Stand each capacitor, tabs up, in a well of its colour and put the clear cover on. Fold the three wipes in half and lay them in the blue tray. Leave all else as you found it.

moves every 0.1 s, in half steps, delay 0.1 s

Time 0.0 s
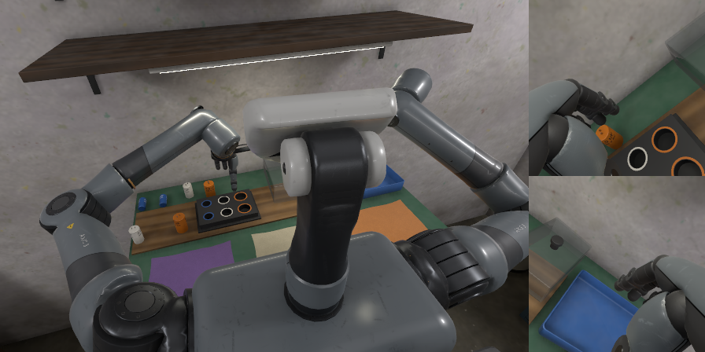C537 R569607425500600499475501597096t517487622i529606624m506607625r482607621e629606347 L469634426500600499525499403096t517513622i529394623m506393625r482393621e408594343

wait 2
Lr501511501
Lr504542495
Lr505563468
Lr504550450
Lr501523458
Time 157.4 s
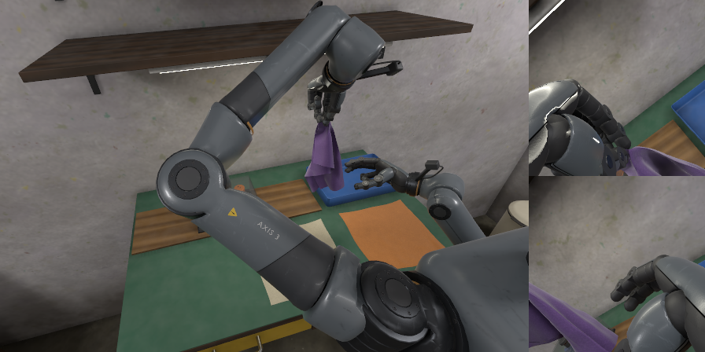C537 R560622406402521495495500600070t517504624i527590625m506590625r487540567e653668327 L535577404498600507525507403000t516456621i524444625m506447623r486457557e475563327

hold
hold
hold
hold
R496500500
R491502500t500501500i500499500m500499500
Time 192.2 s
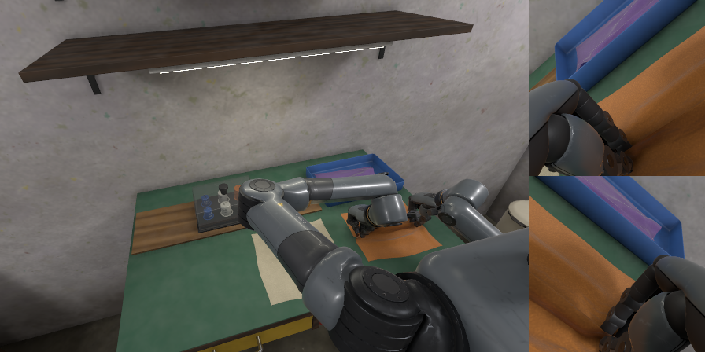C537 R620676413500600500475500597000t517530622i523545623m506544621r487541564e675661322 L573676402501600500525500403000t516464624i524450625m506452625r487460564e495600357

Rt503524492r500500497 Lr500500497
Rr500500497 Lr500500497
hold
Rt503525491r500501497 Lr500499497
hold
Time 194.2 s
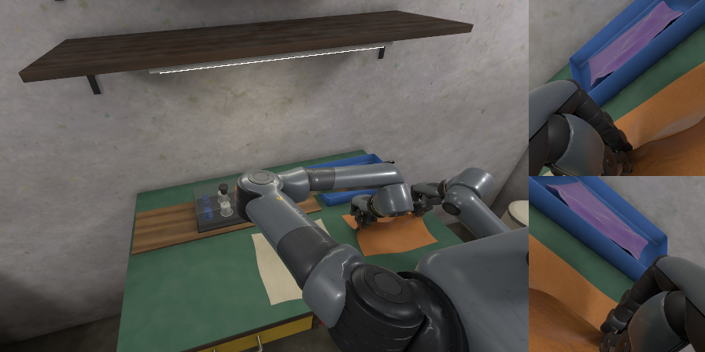C537 R619666415499600503475497597000t517532623i523545623m506543622r486543557e674661327 L573665403499600503525503403000t516464624i524450625m506452625r486458556e495595357

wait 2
R500496500503500501500 L500496500
R499490503 L498490501
R499482503 L499482503
R499474503 L499474503
R498466505 L500466504
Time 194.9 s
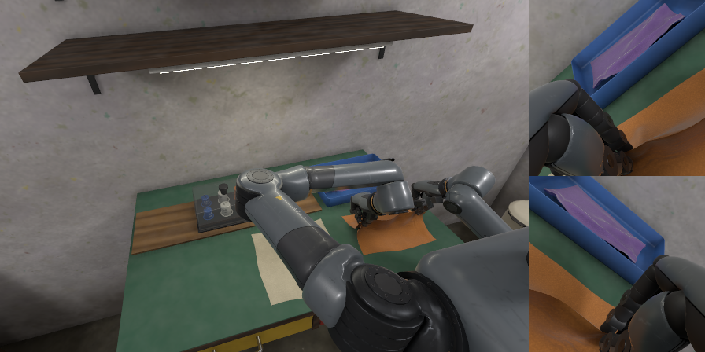C537 R619664415499600504475496597000t517532623i523545623m506543622r486543557e673661328 L573663403499600503525503403000t516464624i524450625m506452625r486458556e495594357

R499458507 L500458504503500501500
R497450508 L499450507
R498444510502500499500 L497444508
R496440515 L495442513
R494442523503500501500 L495444521502500499500
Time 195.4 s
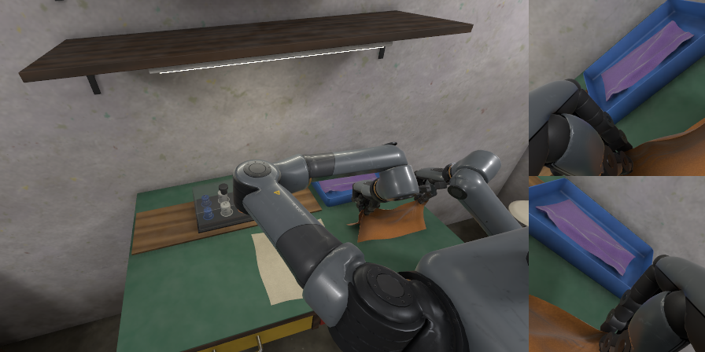C537 R619652418499600504475495597000t517532623i523545623m506543622r486543557e671660338 L572651405499600505525505403000t516464624i524451625m506452625r486458556e494587356

R492450533 L493450530503500501500
R491456540503500501500 L490454538503500501500
R490458547 L489458546503500501500e499490498
R487464551503500501500 L487464551504500500500e503496501
R485470555505500502500 L486472554504500500500
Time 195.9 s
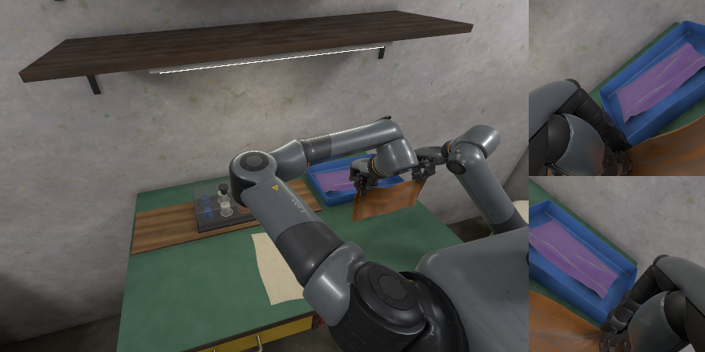C537 R616638427498600506475493597000t517532623i523545623m506543622r486543557e667655354 L570637414498600507525507404000t516464624i524451625m506452625r486458556e493582355

R486476556 L486476556
R486484558505500502500 L486484558504500503500
R485492561505500502500 L485492559505500502500
R484496562505500502500 L484496562507500501500
R482498563505500502500 L484498562
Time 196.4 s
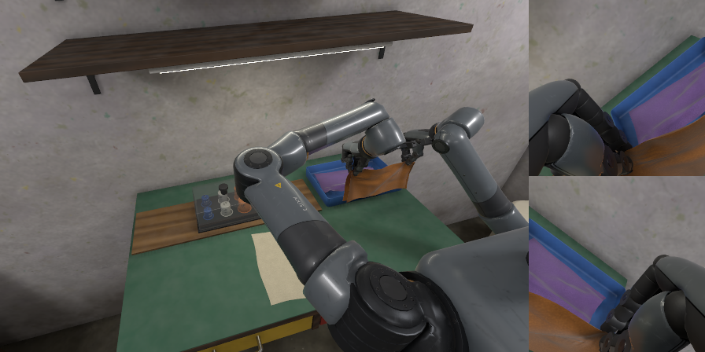C537 R612633443497599510475490596000t517532623i523545623m506543622r486543557e662649366 L566632430497599510525510404000t516464624i524451625m506452625r486458556e495581357

R482500563505500502500 L484500562504500500500
R485500563505500502500 L484500562505500502500
R485502563505500502500 L485502563505500502500
R484504562507500501500 L483502564504500500500
R484506562 L482506563504500500500
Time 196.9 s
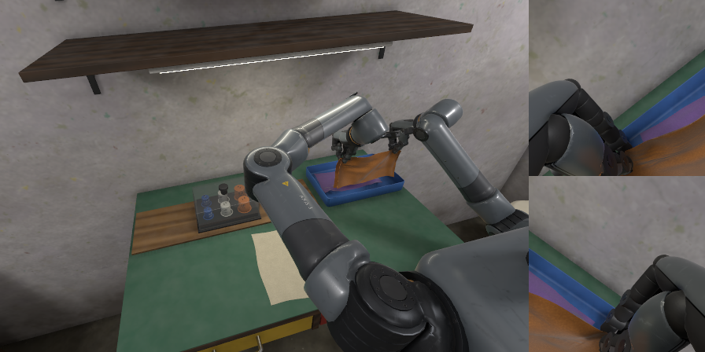C537 R608633461496599513475486596000t517532623i523545623m506543622r486543557e657643373 L562632447496599514525514404000t516464624i524451625m506452625r486458556e500583360

R484508562505500502500 L484510562505500502500
R485510559 L485512559505500502500
R486512556 L486512556504500500500
R486512552504502500500 L487512551504500500500
R486510547505502502500 L487510546
